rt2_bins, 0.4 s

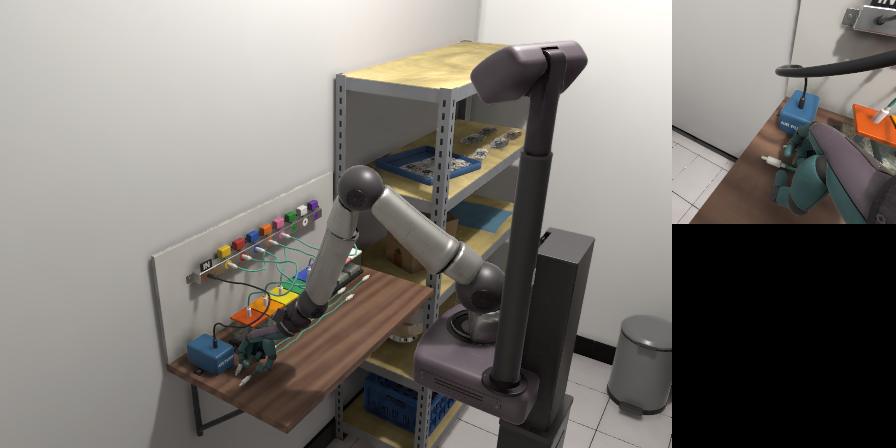R 544 241 889, -4 47 -88, 100 8 0, 11, tips 18 28 106, 18 65 108, 7 44 74, -10 40 66, -21 39 59. Base. Camera -328 1153 1854, 51 -76 -41, -83 -56 0

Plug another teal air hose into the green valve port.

0 134 139 104 127 127 130 225 128 128 128 128 128 128 128 128 128 128 128 128 128 128 128 128 128 128
